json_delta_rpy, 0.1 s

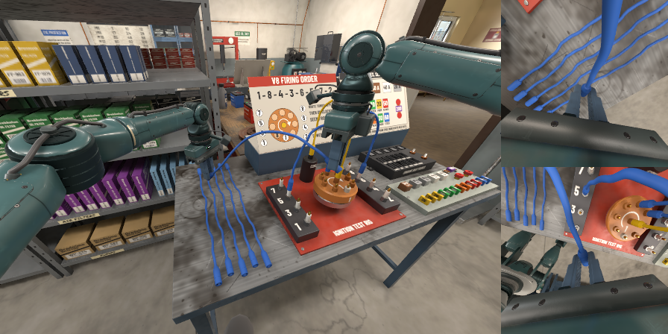R 447 -215 1128, -5 -3 -100, 71 -70 -1, 14. L 616 113 985, -3 -6 -100, -84 54 0, 14. Base. Camera 118 -5 1342, 83 -4 -55, -5 -100 0

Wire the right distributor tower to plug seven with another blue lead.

{"right": {"position": {"x": 4.4, "y": -15.7, "z": -1.1}, "rotation": {"roll": 1.1, "pitch": -1.1, "yaw": 1.6}, "grip": 0.00}, "left": {"position": {"x": -4.5, "y": -15.8, "z": 2.3}, "rotation": {"roll": -2.7, "pitch": 1.5, "yaw": 3.1}, "grip": 0.00}}
